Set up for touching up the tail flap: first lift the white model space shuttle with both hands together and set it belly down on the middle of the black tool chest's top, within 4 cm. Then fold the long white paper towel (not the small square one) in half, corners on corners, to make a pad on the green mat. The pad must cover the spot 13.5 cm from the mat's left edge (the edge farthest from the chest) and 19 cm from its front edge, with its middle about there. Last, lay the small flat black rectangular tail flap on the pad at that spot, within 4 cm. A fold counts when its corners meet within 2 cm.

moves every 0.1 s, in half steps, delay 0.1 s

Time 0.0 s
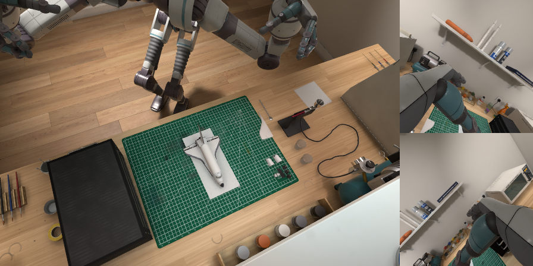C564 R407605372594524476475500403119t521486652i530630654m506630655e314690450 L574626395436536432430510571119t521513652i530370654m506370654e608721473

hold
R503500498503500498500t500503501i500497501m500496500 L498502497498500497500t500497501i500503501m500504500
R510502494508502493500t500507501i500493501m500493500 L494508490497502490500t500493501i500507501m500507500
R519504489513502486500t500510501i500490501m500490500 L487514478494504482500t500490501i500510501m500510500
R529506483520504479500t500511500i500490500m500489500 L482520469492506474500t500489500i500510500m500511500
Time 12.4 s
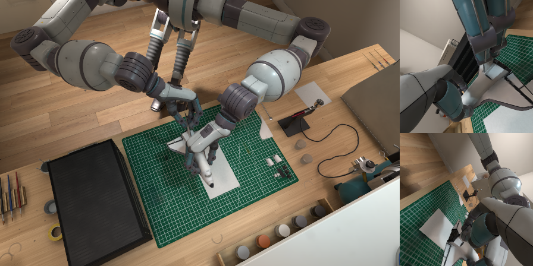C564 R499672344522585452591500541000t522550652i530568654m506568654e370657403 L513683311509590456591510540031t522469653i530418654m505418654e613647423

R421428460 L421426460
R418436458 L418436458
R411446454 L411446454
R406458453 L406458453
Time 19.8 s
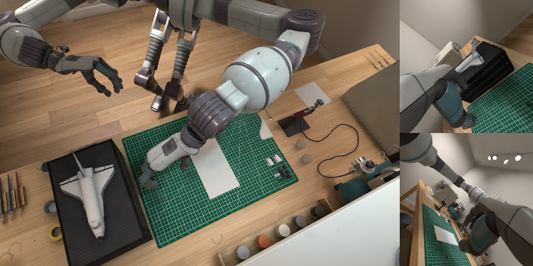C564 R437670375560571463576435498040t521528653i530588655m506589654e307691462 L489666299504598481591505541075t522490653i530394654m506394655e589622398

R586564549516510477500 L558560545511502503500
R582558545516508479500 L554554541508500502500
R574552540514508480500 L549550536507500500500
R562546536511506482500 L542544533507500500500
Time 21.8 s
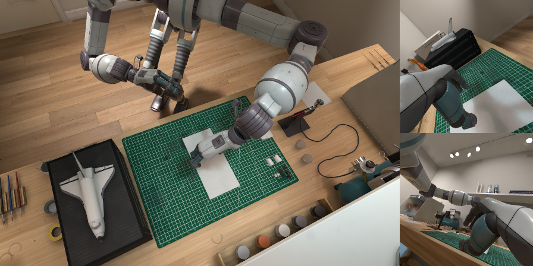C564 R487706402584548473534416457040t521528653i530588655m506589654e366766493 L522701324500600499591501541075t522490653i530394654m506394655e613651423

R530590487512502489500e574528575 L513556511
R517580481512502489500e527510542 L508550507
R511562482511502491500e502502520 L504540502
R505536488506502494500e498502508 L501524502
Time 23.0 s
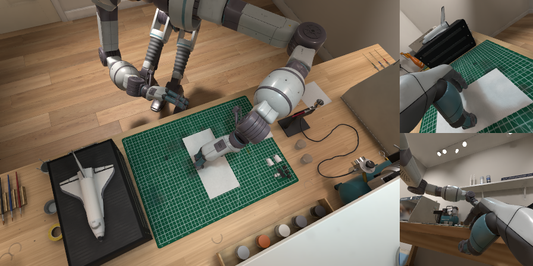C564 R495728399588540476523418448047t521521655i528597657m506579649e382773509 L526715327500600500591500541075t522490653i530394654m506394655e614655426

Rt501471497m503484455
Rt501480496i497516496m501498472
Rm500499486
Rt500496499m500499493
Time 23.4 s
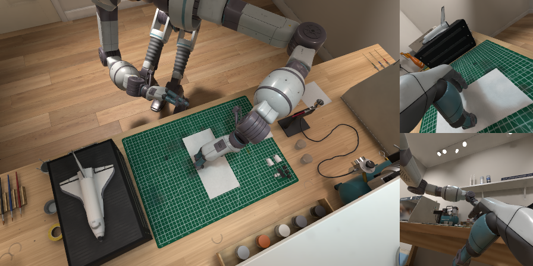C564 R495727399588540476523418448083t522488652i522628653m508556598e382773509 L526715327500600500591500541075t522490653i530394654m506394655e614655426

hold
Rt500506501i500499500
Rt500510501i500496501 L500504500
Rt499512501i499493502 L500510500
Rt499511500i499491501 L500512500
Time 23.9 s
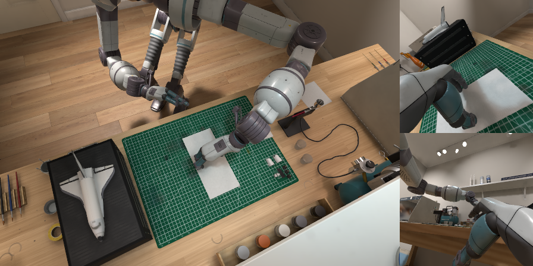C564 R495727399588540476523418448079t522492653i522627653m508555593e382773509 L526715327500600500591500541075t522490653i530394654m506394655e614655426

Rt500511500i500489501 L500512500
Rt500511500i500490500 L500512500
Rt500511500i500490500 L500512500
Rt500511500i500490500 L500512500
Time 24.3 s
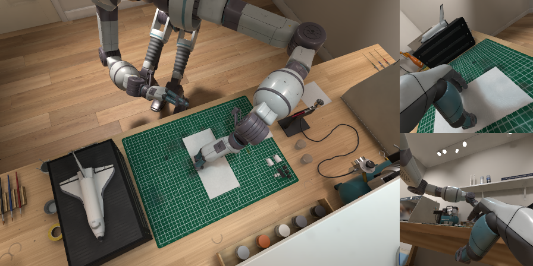C564 R495727399588540476523418448058t521506653i522614655m508555593e382773509 L526718327500600500591500541075t522490653i530394654m506394655e614655426

Rt500511500i500489500 L500512500
Rt500503500i500489500 L500512500
Rt500502500i500490500 L500500500
Rt500502500i500496500
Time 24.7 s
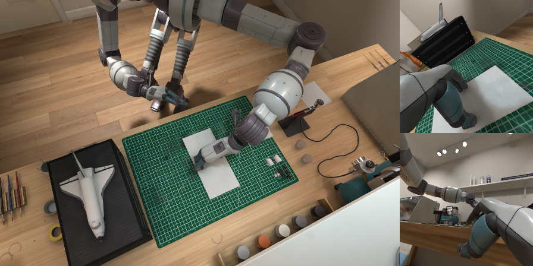C564 R495727399588540476523418448039t521518653i521601655m508555593e382773509 L525719327500600499591500541075t522490653i530394654m506395654e614656426

Ri500497500
Rt500499500
Rt500502500i500495500m500500498
Rm500499496
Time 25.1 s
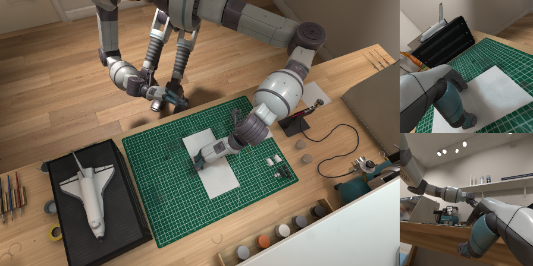C564 R495727399588540476523418448036t521519653i522595655m508555593e382773509 L525719327500600500591500541075t522490653i530394654m506394654e614656426

Ri500501500m500500501
Ri500502500m500500502 L500502500
L500504500
hold
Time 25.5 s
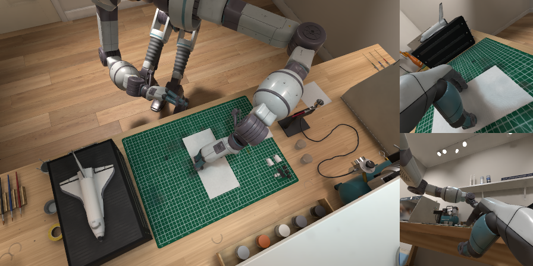C564 R495727399588540476523418448033t521521653i522594655m508554593e382773509 L525719327500600500591500541075t522490653i530394654m506395654e614656426

L500504504m500499500
L495504519
L485504539
L476504558
L471504570
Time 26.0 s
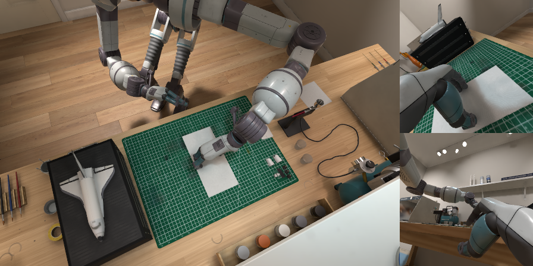C564 R495728399588540476523418448033t521521653i522594655m508554593e382773509 L524719330500600499591500541076t522490653i530394654m505394654e615657428

L468504576503502501500m501500501
L469504578
L469504578
L469504578
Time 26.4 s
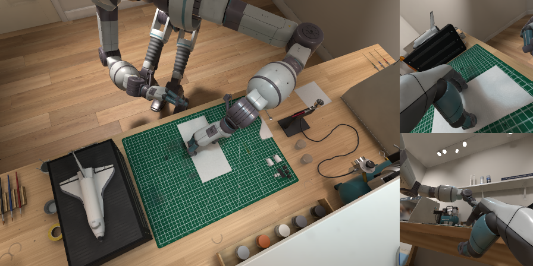C564 R495727399588540476523418448033t521521653i522594655m508554593e382773509 L518719344500600499591501541076t522490653i530394654m505394654e618664436

L468504576
L470504573
L476504562
L480502546
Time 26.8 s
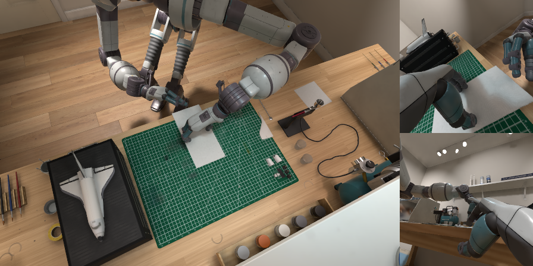C564 R495727399588540476523418448033t521521653i522594655m508554593e382773509 L512719359500600499591501541076t522490653i530394654m506394654e620670443

L489494525
L496486509
L500472500
L500462500
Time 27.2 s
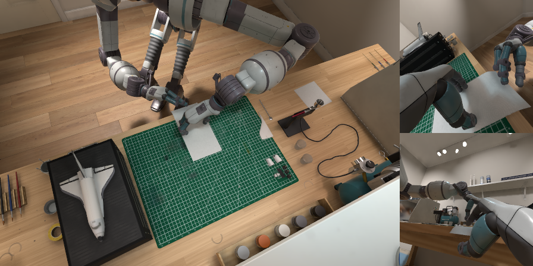C564 R495727399588540476523418448033t521521653i522594655m508554593e382773509 L510718365500600500591500541076t522490653i530394654m506394655e621672446

L500460500
L500468500
hold
L500494500
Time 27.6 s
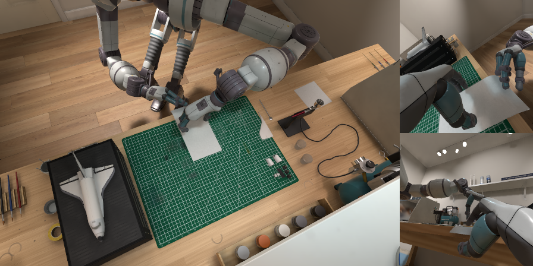C564 R495727399588540476523418448033t521521653i522594655m508554593e382773509 L510711366500600500591500541076t522490653i530394654m506394655e621671444

hold
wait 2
Lt500503501i499496501m500508497
Lt499510501i496489501m500528486
Lt500516500i494481499m501547460
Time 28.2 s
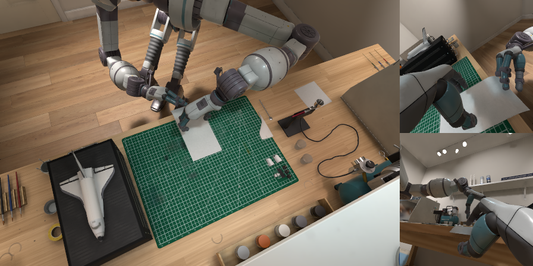C564 R495727399588540476523418448033t521521653i522594655m508554593e382773509 L510710366500600500591500541076t522492653i529391655m506399653e621671444

Lt500518499i493482498m502540452
Lt501514498i496488498m502521460
Lm501504478
Lm500501489
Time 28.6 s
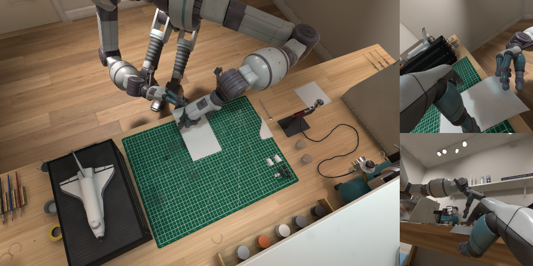C564 R495727399588540476523418448033t521521653i522594655m508554593e382773509 L510710366500600500591500541084t522512652i522370653m508446601e621671444

Lt500501500m500500495
hold
Lt499494501i499501500
R504500491 L511494498498496501500t500491501i499504501
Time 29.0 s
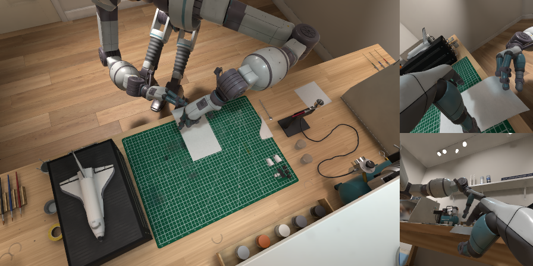C564 R495727399588540476523418448033t521521653i522594655m508554593e382773509 L510710366500600500591500541085t522514652i522373654m508445593e621671444

R511500480 L526484497498490501500t500488501i499507501
R517500469 L548470495496480500500t500488501i500507500
R518500467 L565460492496472500500i500507499
R518498467 L577458493494470501500i500505499
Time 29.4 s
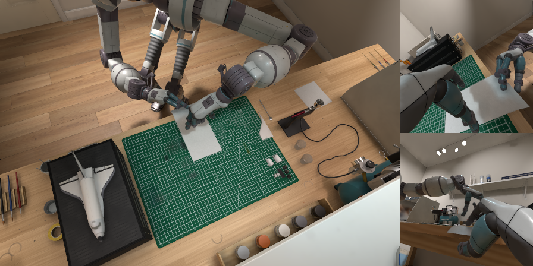C564 R497728394588540476523418447033t521521653i522594655m508554593e384773506 L517706365500600498587502549064t521499656i521384656m508445593e621675449

R515500470 L578462492494470501500t500499498i500506499e504542558
R511500480 L574472492492466502500t500495499i500503499
L565482492492464502500t500497500i500503500
R501502497501502502500 L563488493492462502500t500496500i500503500
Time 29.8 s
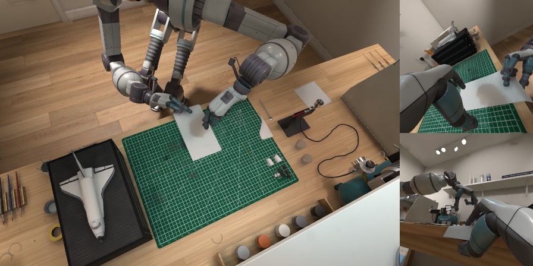C564 R500727389588540476523418448033t521521653i522594655m508554592e387774500 L532699363498600493573506568056t521494653i521390654m508445593e622685461

R501502497 L567492491495462503500t500498500i500504500
Rm500500502 L571494491493460504500t500501500i499500500
L572494493493460504500t500498500i500501500
R501502497m500501502 L572492493491460505500t500497500i500504500m500500499
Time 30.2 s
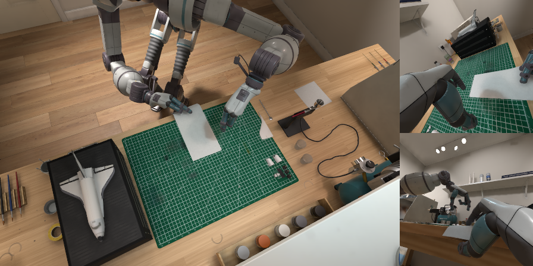C564 R500727389588541475523418447033t521521653i522594655m508554592e388774501 L546697361498599488552512585054t522493653i521392655m508445593e620693471

Rm500501502 L571492491491462505500t499500500i501500500
L568494490491464505500t500499500i500499500e490522538
L565494492494464506500i500499500
L554494494496470505500m500500501
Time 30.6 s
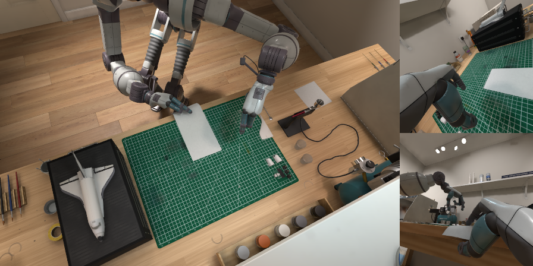C564 R500727389588541475523418447033t521521653i522594655m509554592e388774501 L560696360497598482527518595052t521491653i522393655m508445592e618700480

Rm500501503 L538498494497480502500
L522500494498488501500
hold
L502500499
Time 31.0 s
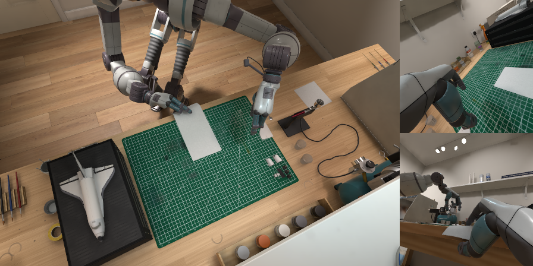C564 R500727389588541475523418447033t521521653i522594655m509554593e388773501 L567695359497598480513521597051t522491653i521394655m508445593e617703484

hold
hold
R501502497497498499500m499502502
R500502500494498497500
R501502502490498494500e473494490
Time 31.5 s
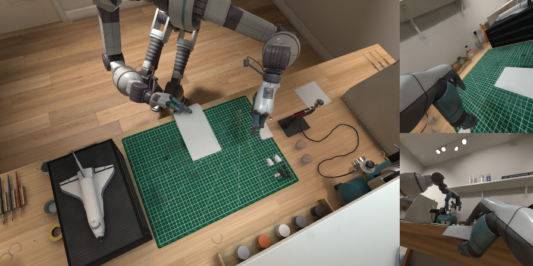C564 R500727389588540474523417448033t521521653i522594655m508554593e388773501 L567695359497598480513521597051t522491653i521394655m508445593e617703484

R500500504484498493500m500501502e461490485
R498500504484498493500e464490486
R498500504490498494500m500499500e477494492
R498500501494498497500m500499499e489498497
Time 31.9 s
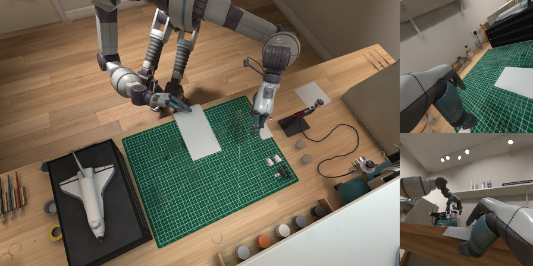C564 R499727390590534472519412457034t521521653i522595655m508555595e382772499 L567695359497598480513521597051t522491653i521394655m508445593e617703484

Rm500499498
R500500500
hold
hold
Re491498496
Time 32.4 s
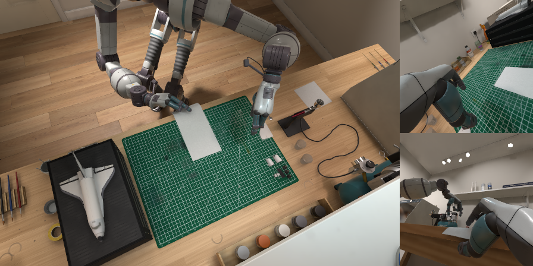C564 R499727390590532472519411459033t521521653i522595655m508554593e380772499 L567695359497598480513521597051t522491653i521394655m508445593e617703484

Re465486479
Re438476462
Re429470453
Re437470456
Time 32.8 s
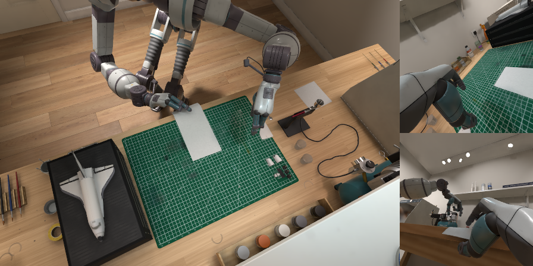C564 R499727390590532471519411459033t521521653i522595655m508554593e374769495 L567695359497598480513521597051t522491653i521394655m508445593e617702484

Re447470461
Re458474467
Re467478471
Re474482478
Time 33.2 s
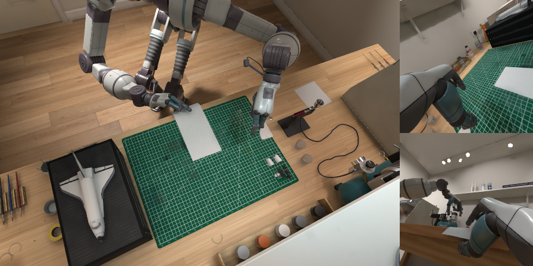C564 R499727390590532472519411459033t521521653i522595655m508554593e363763486 L567695359497598480513521597051t522491653i521394655m508445593e617702484

hold
R500500500
hold
hold
